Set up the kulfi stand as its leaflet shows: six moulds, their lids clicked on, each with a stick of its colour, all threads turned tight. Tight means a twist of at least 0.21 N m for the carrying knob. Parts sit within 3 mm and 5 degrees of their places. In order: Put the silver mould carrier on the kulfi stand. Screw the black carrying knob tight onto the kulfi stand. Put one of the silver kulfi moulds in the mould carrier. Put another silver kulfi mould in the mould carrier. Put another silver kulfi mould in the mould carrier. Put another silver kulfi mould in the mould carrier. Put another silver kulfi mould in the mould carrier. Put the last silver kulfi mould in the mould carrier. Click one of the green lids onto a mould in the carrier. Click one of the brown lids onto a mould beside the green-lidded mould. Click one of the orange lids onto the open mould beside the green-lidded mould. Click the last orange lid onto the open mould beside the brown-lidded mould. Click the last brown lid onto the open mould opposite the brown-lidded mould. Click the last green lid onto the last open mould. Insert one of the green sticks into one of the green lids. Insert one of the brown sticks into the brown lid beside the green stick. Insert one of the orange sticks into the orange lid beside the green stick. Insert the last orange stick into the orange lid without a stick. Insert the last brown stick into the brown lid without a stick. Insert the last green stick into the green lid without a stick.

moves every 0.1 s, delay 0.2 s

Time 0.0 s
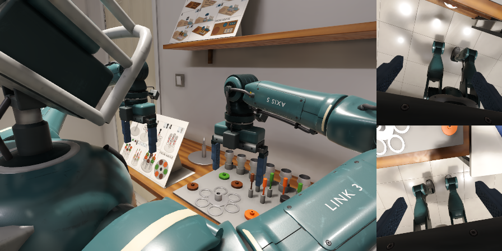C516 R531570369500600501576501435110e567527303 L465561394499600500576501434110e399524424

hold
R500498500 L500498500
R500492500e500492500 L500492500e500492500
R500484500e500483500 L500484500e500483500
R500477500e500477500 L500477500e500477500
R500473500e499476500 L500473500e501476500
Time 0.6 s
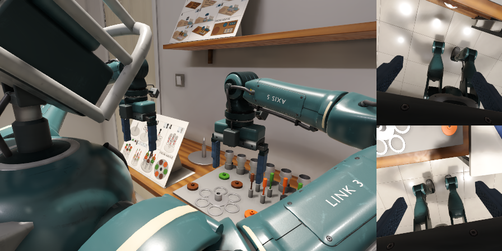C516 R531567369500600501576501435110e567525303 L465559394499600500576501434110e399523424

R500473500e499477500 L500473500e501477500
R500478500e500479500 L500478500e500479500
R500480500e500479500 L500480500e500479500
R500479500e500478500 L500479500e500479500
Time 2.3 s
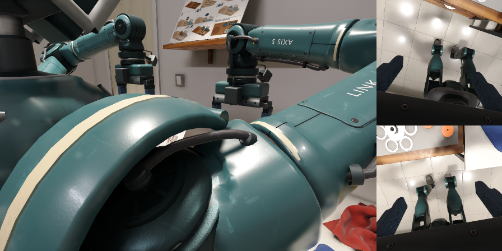C516 R531545369500600501576501435110e567502304 L465536394499600500576501435110e399499424

B516519523
B519523527
B522526531
B525529536
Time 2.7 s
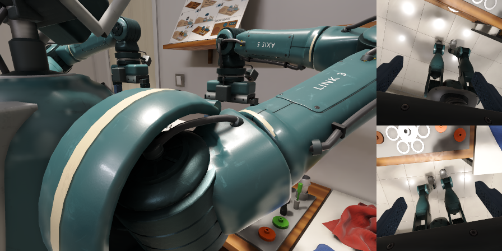C516 R526545383500600501579501439110e566502317 L458536404499600500579501439110e392499429

B527532540
B529535543
B531538545
B532539546
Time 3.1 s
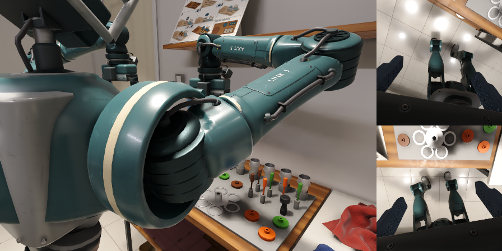C516 R514545407500600501586501448110e561502345 L445536421499600500585501448110e377499438

B533540548
B533540549
B533541549
B533540548
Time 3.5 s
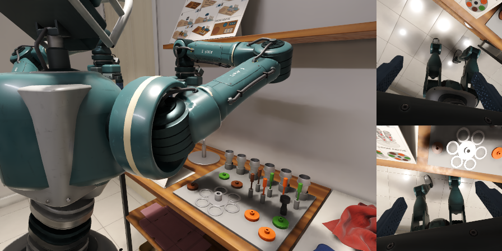C516 R495545437500600501592500461110e551502380 L425536441499600500592501460110e355499448

B532539547
B531537545
B529535543
B527533540
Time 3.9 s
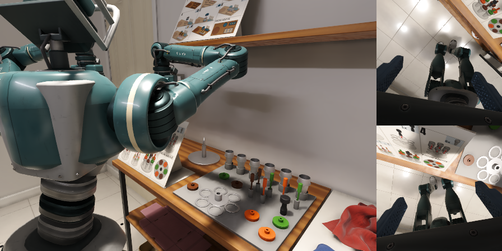C516 R472545464500600501597500474110e535502416 L402536458499600500597501474110e332499456

B525530537
B523527533
B520523528
B516519523
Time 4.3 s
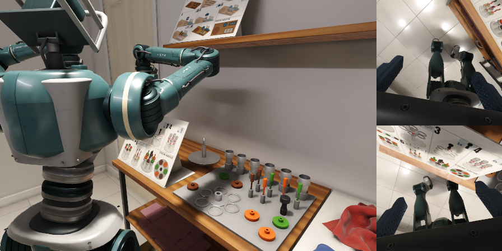C516 R451545483500600501599500485110e518502444 L381536469499600500599501485110e311499459

B513515518
B509510513
B505506507
hold
